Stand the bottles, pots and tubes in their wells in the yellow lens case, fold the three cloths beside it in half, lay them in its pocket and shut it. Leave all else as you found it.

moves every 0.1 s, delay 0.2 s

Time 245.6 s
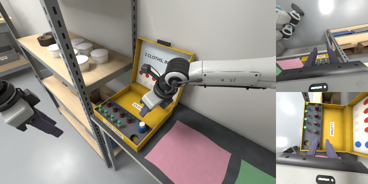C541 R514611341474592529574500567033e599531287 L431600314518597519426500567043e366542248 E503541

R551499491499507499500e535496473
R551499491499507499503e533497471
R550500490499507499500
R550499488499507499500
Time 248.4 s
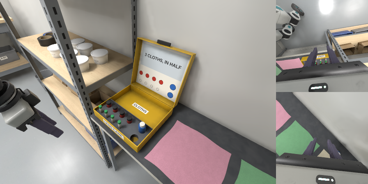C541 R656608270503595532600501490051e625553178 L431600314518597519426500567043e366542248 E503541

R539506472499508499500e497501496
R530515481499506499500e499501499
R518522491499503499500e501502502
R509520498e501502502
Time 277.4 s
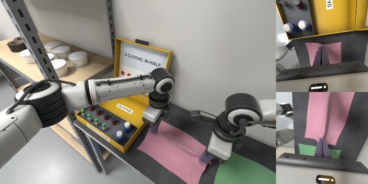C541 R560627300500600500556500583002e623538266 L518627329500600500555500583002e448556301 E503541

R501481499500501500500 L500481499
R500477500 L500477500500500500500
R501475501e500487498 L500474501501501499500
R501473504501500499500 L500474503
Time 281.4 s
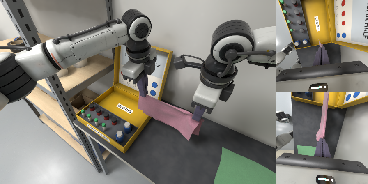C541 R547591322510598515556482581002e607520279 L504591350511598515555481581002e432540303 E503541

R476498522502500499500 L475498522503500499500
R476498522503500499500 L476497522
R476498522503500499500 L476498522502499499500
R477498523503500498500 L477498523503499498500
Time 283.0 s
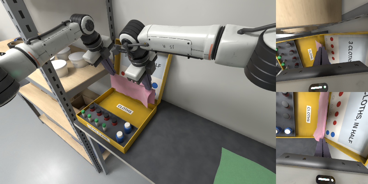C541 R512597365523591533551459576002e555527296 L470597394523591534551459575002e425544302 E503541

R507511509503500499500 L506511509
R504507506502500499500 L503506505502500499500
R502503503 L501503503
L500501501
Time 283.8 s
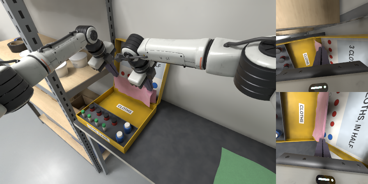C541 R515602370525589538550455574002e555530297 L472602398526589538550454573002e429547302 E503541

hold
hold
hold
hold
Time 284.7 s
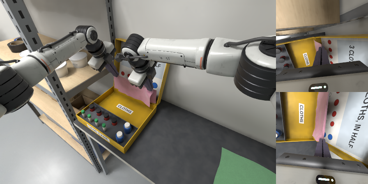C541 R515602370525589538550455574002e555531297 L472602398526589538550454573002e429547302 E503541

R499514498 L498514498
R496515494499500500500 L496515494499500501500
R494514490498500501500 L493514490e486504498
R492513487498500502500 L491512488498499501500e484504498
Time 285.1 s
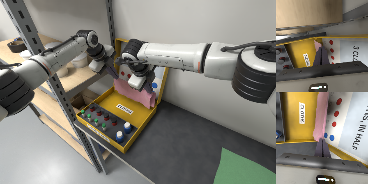C541 R514608369525589537550455574002e554533297 L471608397525589537550455574002e427550302 E503541

R491512486497500502500 L490512486497500502500e485504497
R491511486497500501500 L491512486497500502500e486505496
R490510486497500502500 L491510487497500502500
R491512486496500502500 L490512486496500502500
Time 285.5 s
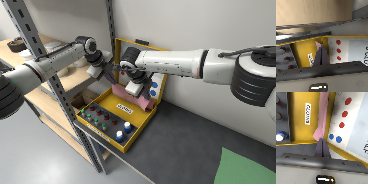C541 R511612364523591534551459575002e554535297 L468612392523591535551458575002e420551300 E503541

R492513487496500503500 L491513486496500503500
R491513487496500503500 L491513487496500503500
R491513487496500503500 L491513487496500503500
R491513486496500502500 L491513487496500503500
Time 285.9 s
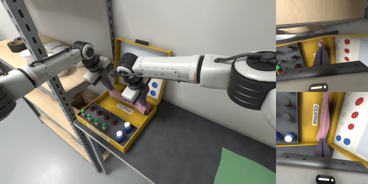C541 R506618357519594528553466578002e554538297 L463618385519594529553465578002e416554298 E503541

R491514486496500502500 L491514487496500503500
R491514488495500503500 L491514488496500503500
R492514488495500503500 L491514488495500503500
R492515488496500503500 L492515488495500503500
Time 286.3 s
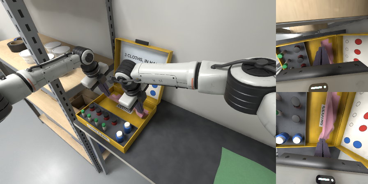C541 R503624352516596523554472579002e553541297 L460624380516596524554471579002e414556297 E503541

R492514489496500503500 L493515489496500503500
R494512490496500503500 L493512490496500502500
R495510492497500502500 L494509492497500502500
R496507495 L496507495498500501500
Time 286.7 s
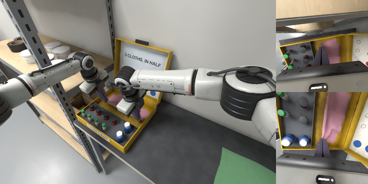C541 R499630347512598517555480581002e553545297 L456630375512598518555479581002e414558297 E503541

R498504497499500501500 L498505497499500501500
R499502498
hold
hold
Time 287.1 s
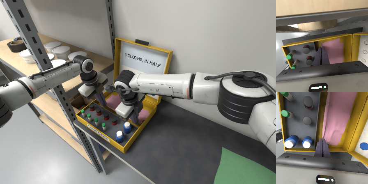C541 R498633345510598514555483581002e553546297 L455633373510598515555482582002e414558296 E503541

L499500500
hold
hold
L500500500
R500500500500500500513 L500500500499500500513
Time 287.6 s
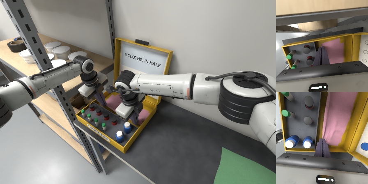C541 R498633345510599514555483581002e553546297 L455633373510598515555482581002e414558296 E503541

hold
hold
hold
hold
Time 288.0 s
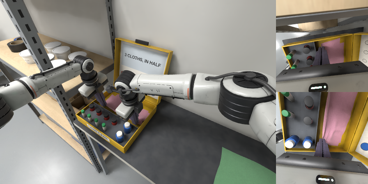C541 R498633344510598514555483581014e553546297 L455633373510598514555483582008e414558297 E503541

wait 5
R500499500 L500499500
R500495500 L500496500
R501490501 L500491500
R501485501 L500485500
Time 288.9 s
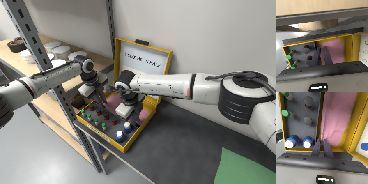C541 R498632344510599514555483581015e553546297 L455632373510598514555483582015e414558297 E503541

R500481501500500500506 L501480501501500500506
R501478501 L501477502
R501476501500500500521 L501475502500500500521
R501475502 L501474502
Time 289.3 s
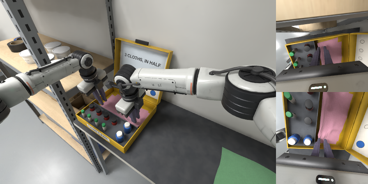C541 R498625345509598515555483581015e555541297 L455625373510598515555482581015e413555297 E503541

R501476502499500500531 L502476502499500500523
R502479502 L502480502
R502484502500500500504 L501485502500500500504e501489502
R501490501 L500490501
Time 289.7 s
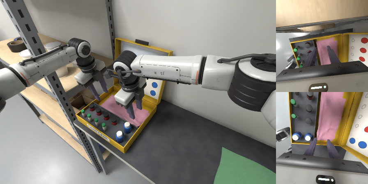C541 R498614346509599514555483582046e556536298 L456614374510598514555482582046e414550298 E503541

R500494500 L500494500
hold
hold
L500500500
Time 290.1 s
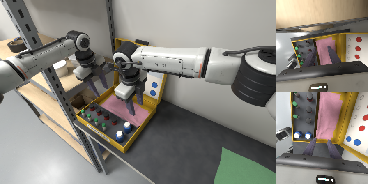C541 R499610346509599514555483582050e556534297 L456610375510598515555482582050e414548298 E503541

hold
R502500499 L500500501500500500497
R506500496 L501502502500500500497
R513499492 L503504502
R520498487e526491499 L504507504501500499500
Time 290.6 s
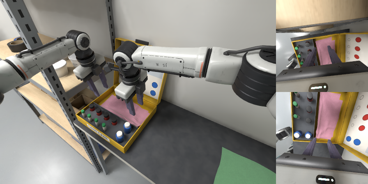C541 R500610345509599514555483582050e558534297 L456611375510598515555482582050e414548299 E503541

R527498482 L505508506501500499492
R532499478 L506509506501500499500
R535499478499499500500 L507511507501500500494
R537501480498496500500 L507511507502500500500
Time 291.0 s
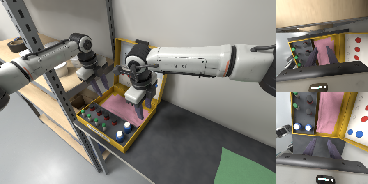C541 R511610338509598515555482581050e572531296 L458614377511598516555481581039e417549299 E503541

R539504483497493501500 L507511507502500499495
R540506485496491501500 L507511508
R540507486496490501500 L508511507501500499495
R540507487496490501500 L507511507
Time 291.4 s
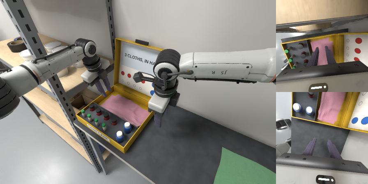C541 R528611330506599513547486587050e591531291 L461619380512598517555479581028e422552300 E503541

R539507487496489501500 L506511507501500499495
R539507487496489501500 L506511507502500499500
R540507486496490501500 L505511507502500500497
R540507486496490500500e530501474 L505512505
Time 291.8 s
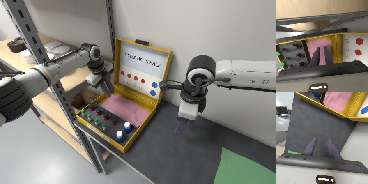C541 R546614324502600509532491594050e608533281 L464624383513597519554477581018e427554301 E503541

R540507487496490500500e527502474 L504513504
R540507487496490500500e524503474 L503514503501500499500
R538507487497490500500 L502513502
R532505490497491500500 L500512501
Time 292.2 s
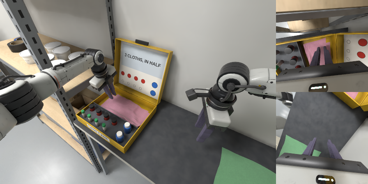C541 R564617318500600503517497598050e620534270 L466630385514597520554476580015e432556301 E503541

R525504492497493500500 L500508501
R517503494498496500500 L500507500
R510501497499498500500 L500504500
R504500499
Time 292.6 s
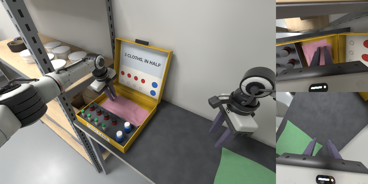C541 R575619314499600500506500600050e626535261 L466634386514597520554475580015e433558301 E503541

hold
hold
R500500500
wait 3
L500501500
L500502500
L500503500
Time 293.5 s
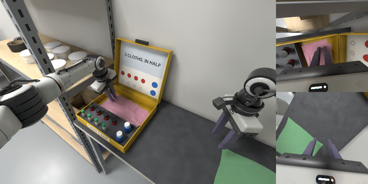C541 R576619314500600500506500600050e627536261 L466634386514597520554475580015e434558301 E503541

L500503500
hold
L500502500
L499503499
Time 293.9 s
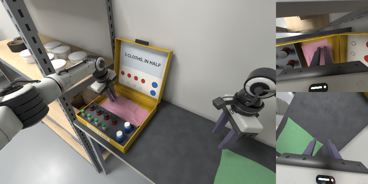C541 R576619314500600500506500600050e627536261 L466635386514597521554475580015e434558301 E503541

L497503498
L495503498
L494503498
L494503498
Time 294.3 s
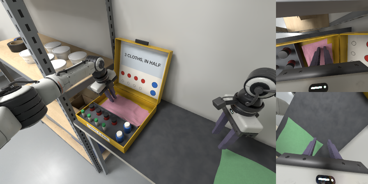C541 R576619314500600500506500600050e627536261 L465635385514597521554475580015e432559301 E503541

L495503498
hold
hold
hold
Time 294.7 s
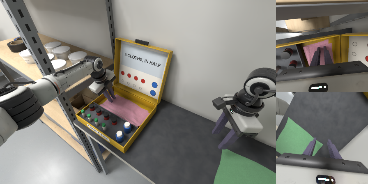C541 R576619314500600500506500600050e627536261 L464635385514597521554475580015e431559301 E503541

L497503499
L495504498
L493504498
L492504499
L493504499
L493504499
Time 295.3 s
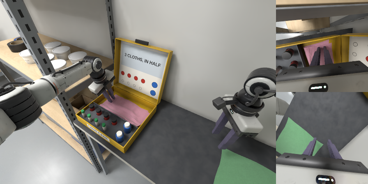C541 R576619314500600500506500600050e627536261 L463635385515597521554475580015e429559300 E503541

L492504498
L492503498
L493503499
hold
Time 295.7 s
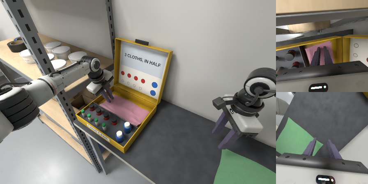C541 R576619314500600500506500600050e627536261 L461635385515597521554475580015e427559300 E503541

L497504499
hold
hold
L498495499
L496487497
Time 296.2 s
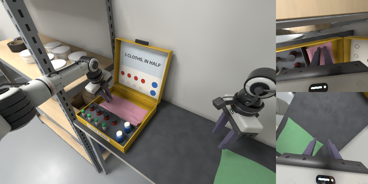C541 R576619314500600500506500600050e627536261 L460635384515597521554475580015e426559300 E503541

L498476495
L501468491499499501508
L512468482498498502500
L523473473496497502516
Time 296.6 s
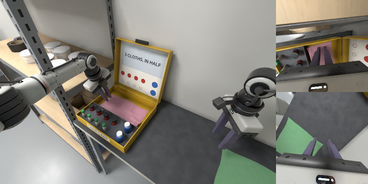C541 R576619314500600500506500600050e627536261 L459627382514597521554475580015e421556299 E503541

L528477469496496502500
L529479467495495503507
L531482466495495503500e507489504
L533485466495494502505
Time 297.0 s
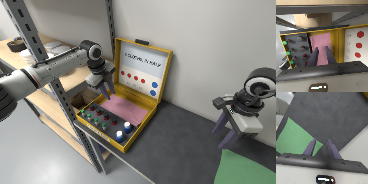C541 R576619314500600500506500600050e627536261 L469616371509598517550481584038e418552299 E503541

L534491466495492502500
L536495466495491502503
L536499467495490502500
L536501467495490501500
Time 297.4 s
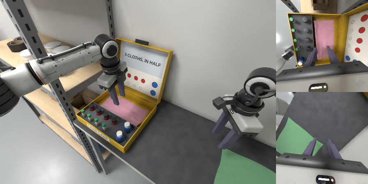C541 R576619314500600500506500600050e627535261 L484610356504599511541488590046e424550301 E503541

L536504466496490501500
L536506467496490501504
L535508467496490501500
L535509467497490500500e524505500
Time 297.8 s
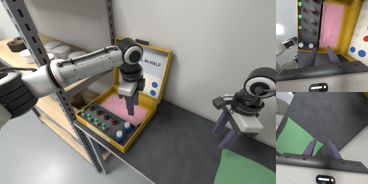C541 R576619314500600500506500600050e627535261 L502611339500600505525495597050e435552302 E503541

L534512466497491500500e524505499
L532514467498492500500e524510497
L527513472498493500500e520511496
L521510478499495500500e516507497
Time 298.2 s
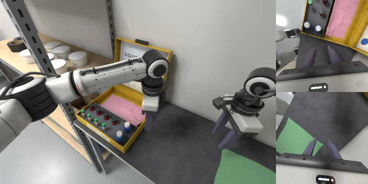C541 R576619314500600500506500600050e627535261 L515615326499600501512499599050e446555302 E503541

L514507486499497500500
L509504491499498500500
L505502495
hold
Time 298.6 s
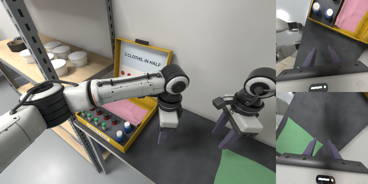C541 R576618314500600500506500600050e627535261 L523619318499600500505501600050e451557301 E503541

L500500500500500499500
hold
hold
B500500499
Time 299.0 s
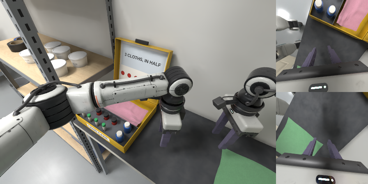C541 R576618314500600500506500600050e627535261 L524619317499600499505501600050e451558301 E503541

B500500493
B500500481
B500500466
R501501499 L501500500 B500500453
